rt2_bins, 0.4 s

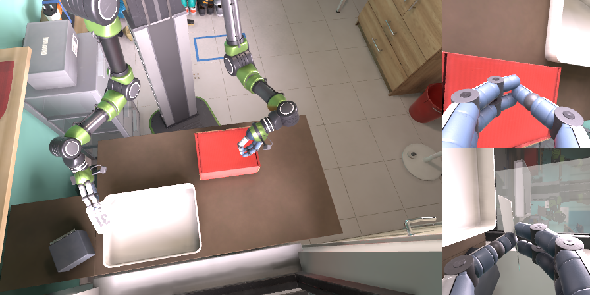R 506 -529 198, 96 -6 -29, 29 -3 96, 0, tips 0 -8 145, 12 6 146, -12 7 146. L 573 61 197, 13 -53 -84, -28 -83 48, 0, tips 0 3 144, 12 -5 147, -12 -6 146. Base. Camera 849 -227 1171, -32 21 -93, 47 88 3

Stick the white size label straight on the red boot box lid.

0 132 203 130 128 133 118 255 128 128 128 128 128 128 128 128 128 128 128 128 128 128 128 255 128 128 128 128 128 128 128 128 128 128 128 128
